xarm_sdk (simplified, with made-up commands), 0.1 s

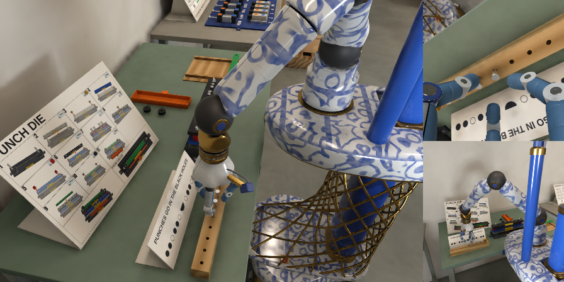R 324 383 919, 1 -1 -100, 87 50 0, 39, tips 0 -28 147, 24 14 147, -24 14 147. Base. Camera 233 854 1530, 15 -73 -66, -98 -20 0
arm.set_servo_cartesian([324.4, 382.8, 919.2, 179.9, 0.5, 119.7])
arm.set_gripper_position(235)
arm.move_thumb(0.0, -27.8, 147.1)
arm.move_index(23.9, 13.7, 146.8)
arm.move_middle(-24.1, 13.7, 146.6)
base.move(0.0, 0.0, 0.0)

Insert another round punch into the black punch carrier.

arm.set_servo_cartesian([325.4, 385.7, 910.5, 179.5, 0.2, 119.7])
arm.set_gripper_position(233)
arm.move_index(23.4, 13.4, 146.7)
arm.move_middle(-23.8, 13.6, 147.1)
base.move(0.0, 0.2, 0.0)
